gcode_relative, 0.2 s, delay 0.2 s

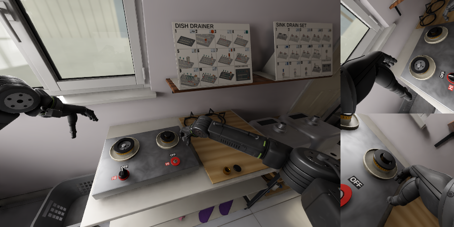R 582 44 899, 2 1 -100, 80 60 2, 45, tips 13 10 105, 20 68 105, 6 68 105, -9 34 55, -18 33 50. L 387 417 1086, 0 0 -100, -100 0 0, 81, tips 13 10 103, 18 -89 104, 3 -90 105, -11 -90 102, -24 -88 86. Base. Camera 139 23 1373, 80 19 -56, 23 -97 0

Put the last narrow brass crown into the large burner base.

T1 G91 G1 X-12.3 Y-42.0 Z-8.6 A0.0 B0.0 C0.0 S45.1
